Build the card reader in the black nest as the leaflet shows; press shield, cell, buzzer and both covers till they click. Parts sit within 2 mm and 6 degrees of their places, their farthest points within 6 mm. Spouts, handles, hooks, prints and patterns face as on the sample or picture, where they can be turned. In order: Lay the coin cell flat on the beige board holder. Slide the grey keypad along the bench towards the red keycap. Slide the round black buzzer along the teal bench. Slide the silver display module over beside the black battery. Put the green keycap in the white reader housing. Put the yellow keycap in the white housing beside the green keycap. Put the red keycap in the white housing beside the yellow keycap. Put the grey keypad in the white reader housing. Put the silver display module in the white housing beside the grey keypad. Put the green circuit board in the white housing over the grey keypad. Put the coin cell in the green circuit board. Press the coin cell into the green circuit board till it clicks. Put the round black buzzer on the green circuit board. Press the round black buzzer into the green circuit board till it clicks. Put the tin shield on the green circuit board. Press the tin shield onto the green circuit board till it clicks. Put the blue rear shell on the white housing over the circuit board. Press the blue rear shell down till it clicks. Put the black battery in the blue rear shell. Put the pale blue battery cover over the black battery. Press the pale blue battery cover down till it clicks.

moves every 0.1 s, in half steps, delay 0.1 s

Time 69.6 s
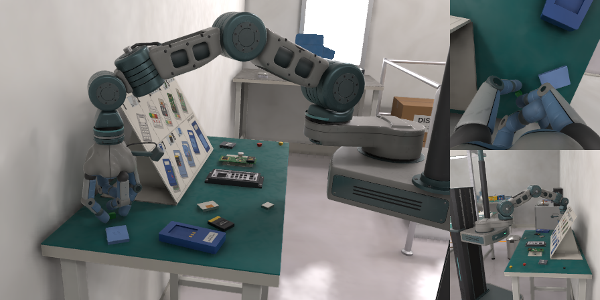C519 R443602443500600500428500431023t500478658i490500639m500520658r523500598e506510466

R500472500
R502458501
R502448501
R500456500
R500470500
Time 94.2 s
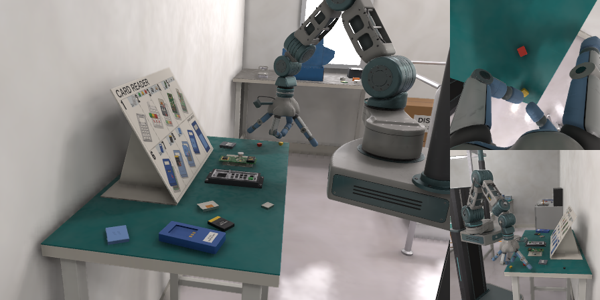C519 R552604588499600501554500584013t500484628i624500638m500516628r376500638e586483555

R498520499502500501500
R500510500
hold
hold
hold
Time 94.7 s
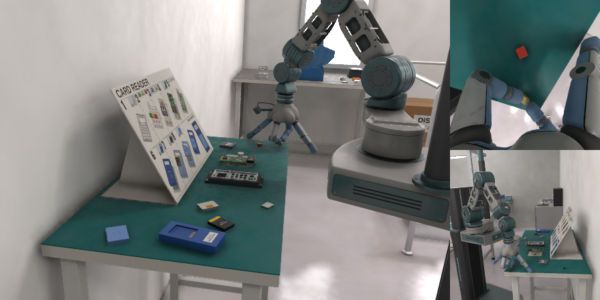C519 R552609588498600501554500584013t500484628i624500638m500516628r376500638e584485557

Rt500505500m500495500
hold
Rt500505500m500495500
Rt500506499m500495499
Rt500501498m500498498
Ri499500501r502500501
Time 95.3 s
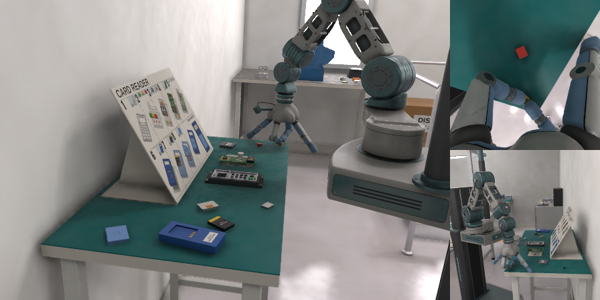C519 R552608588498600501554500584005t500488629i624500638m500513629r376500638e584485556

Ri498500502r502500502
Rr503500502
Rt500501499i498500502r504500503
hold
hold
R500484497
